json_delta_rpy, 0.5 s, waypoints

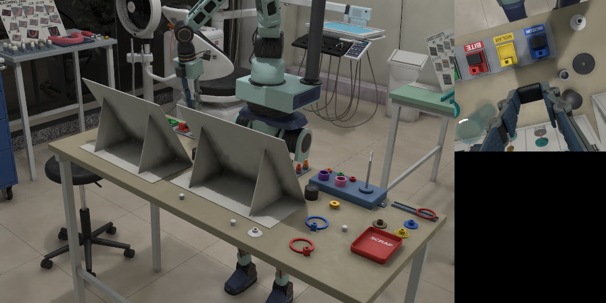R 333 -115 1032, -17 0 -99, 0 100 0, 35. Base. Camera 1662 1149 1676, -70 -58 -41, -64 76 3

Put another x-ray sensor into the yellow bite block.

{"arm": {"position": {"x": -82.8, "y": -41.4, "z": -77.1}, "rotation": {"roll": -0.1, "pitch": 0.2, "yaw": -0.9}, "grip": 0.18}, "base": {"forward": 0.0, "left": 0.2, "turn_left": 0.0}}
